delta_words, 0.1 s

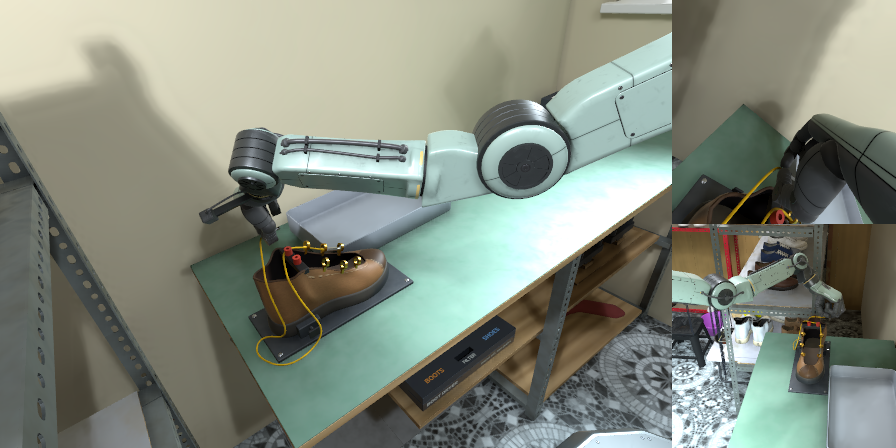R -195 440 657, 9 99 14, -46 -8 88, 0, tips 22 45 129, 25 65 130, 8 53 78, -13 50 69. Base. Camera 622, -7 55 84, 99 13 0

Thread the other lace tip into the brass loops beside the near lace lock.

R right 1t500502499i501496498m500500500r500500500
